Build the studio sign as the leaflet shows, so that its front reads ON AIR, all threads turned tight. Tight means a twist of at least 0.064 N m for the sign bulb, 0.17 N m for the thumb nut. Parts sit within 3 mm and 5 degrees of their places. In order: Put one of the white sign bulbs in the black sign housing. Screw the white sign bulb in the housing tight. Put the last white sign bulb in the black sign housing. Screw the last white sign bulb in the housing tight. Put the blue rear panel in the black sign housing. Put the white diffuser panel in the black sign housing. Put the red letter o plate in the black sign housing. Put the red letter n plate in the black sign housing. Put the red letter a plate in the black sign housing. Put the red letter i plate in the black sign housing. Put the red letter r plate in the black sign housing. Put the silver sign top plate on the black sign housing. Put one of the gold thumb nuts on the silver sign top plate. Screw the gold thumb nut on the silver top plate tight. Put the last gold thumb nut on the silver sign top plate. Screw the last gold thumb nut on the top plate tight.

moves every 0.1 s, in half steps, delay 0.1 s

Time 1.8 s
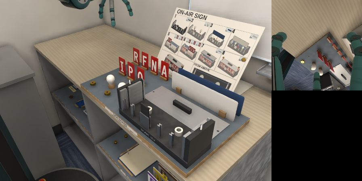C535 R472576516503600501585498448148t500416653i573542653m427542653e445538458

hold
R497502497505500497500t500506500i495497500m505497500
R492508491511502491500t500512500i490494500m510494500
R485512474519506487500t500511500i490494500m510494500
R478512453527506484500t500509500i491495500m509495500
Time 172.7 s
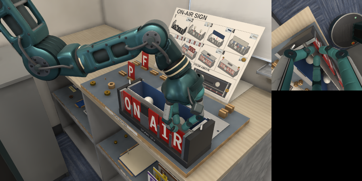C535 R522602359498600498407499537015t500485652i513507653m484509653e443557375

hold
R500498500t500497500i502501500m499500500
R499488502498500495500t500492500i507504500m493504500
R499474506499500488500t500486500i512507500m488507500
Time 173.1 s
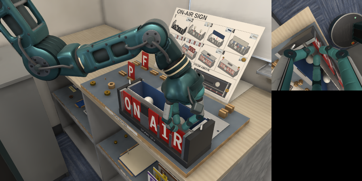C535 R522601359500600498407500537018t500482652i515508653m485509653e442557375

R501468518498500479500t500484500i515509500m485508500
R504466530499500473500t500488500
R504470541498498469500
R506474551500498465500
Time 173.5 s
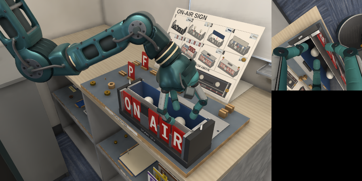C535 R523594365518598496409518537050t500466653i529517653m471517653e434560378

R509482559504500465500
R512486567506500467500
R518492578507498479500
R522498588508496491500
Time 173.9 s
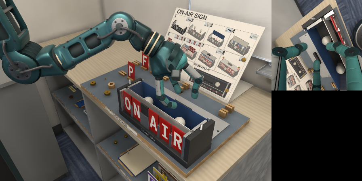C535 R527590380540592500415537537052t500466653i530517653m470517653e426562380

R524512594510498498500
R524528594511498500500
R524544585508498501500
R520556574507498505500
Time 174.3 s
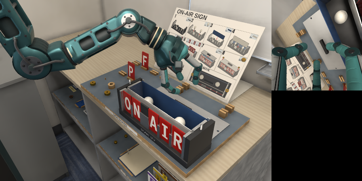C535 R532596399540591506414535538052t500466653i530517653m470517653e431560384

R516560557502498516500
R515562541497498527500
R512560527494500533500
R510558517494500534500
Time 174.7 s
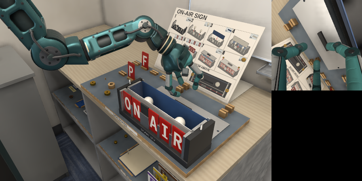C535 R535609409524597505409520537052t500466653i530517653m470517653e443556390

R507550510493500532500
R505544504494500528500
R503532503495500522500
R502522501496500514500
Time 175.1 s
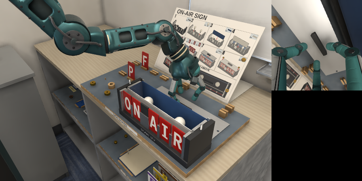C535 R536619411503600501407502537052t500466653i530517653m470517653e457549395

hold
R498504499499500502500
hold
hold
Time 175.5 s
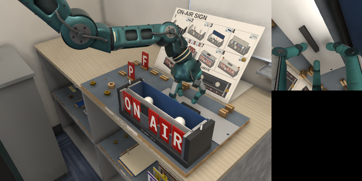C535 R536621411500600500407500537052t500466653i530517653m470517653e459547396

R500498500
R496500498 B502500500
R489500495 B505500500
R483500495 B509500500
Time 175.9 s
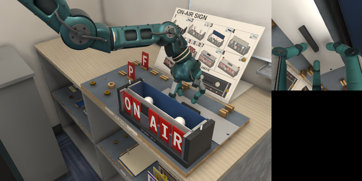C535 R535620411500600500407500537052t500466653i530517653m470517653e458548395

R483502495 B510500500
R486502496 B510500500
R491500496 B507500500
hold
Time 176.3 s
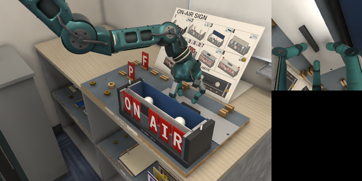C535 R536621411500600500407500537052t500466653i530517653m470517653e458551395

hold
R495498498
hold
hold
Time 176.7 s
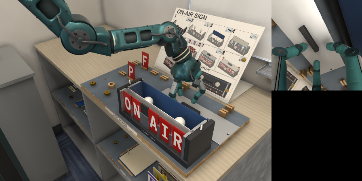C535 R535620411500600500407500537052t500466653i530517653m470517653e458551395

hold
R503498499502500495500
R504492495502500490500
R514490489503500488500
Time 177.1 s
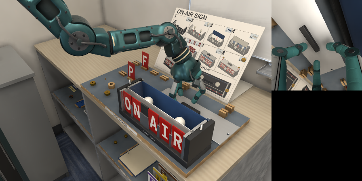C535 R536620411502600501407502537052t500466653i530517653m470517653e457551395

R525492483503500488500
R529500484501500498500
R527506488498500510500
R518508495497500512500
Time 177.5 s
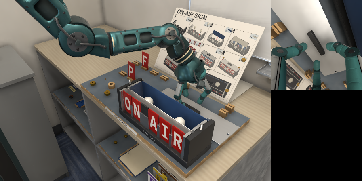C535 R541620407505600501407504537052t500466653i530517653m470517653e461550394

R508506497498500510500
hold
hold
hold
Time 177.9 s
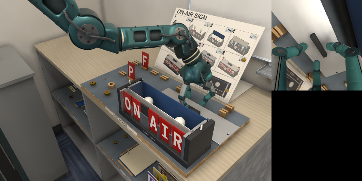C535 R542620407500600500407500537052t500466653i530517653m470517653e464547395

hold
hold
hold
R502502501
